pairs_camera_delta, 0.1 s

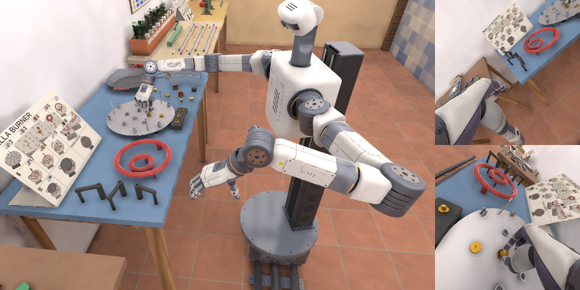R -359 -175 1443, 1 78 63, -36 59 -73, 3, tips 15 34 124, 16 59 125, 6 45 69, -10 41 62, -22 40 56. L -3 135 784, 0 78 63, 98 12 -16, 96, tips 15 12 123, 21 -106 124, 4 -106 125, -13 -107 122, -28 -104 102. Base. Camera 819, -1 -78 -63

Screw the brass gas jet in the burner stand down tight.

R: position x=+0 y=+0 z=+0 grip=-1 thumb thumb_x=+2 thumb_y=-1 thumb_z=-1 index index_x=+0 index_y=+2 index_z=+0 middle middle_x=+0 middle_y=+0 middle_z=-1 ring ring_x=+0 ring_y=+0 ring_z=+0 little little_x=+0 little_y=+0 little_z=+0 | L: position x=+0 y=+0 z=+0 | base forward=+0 left=+0 turn_left=+0.0
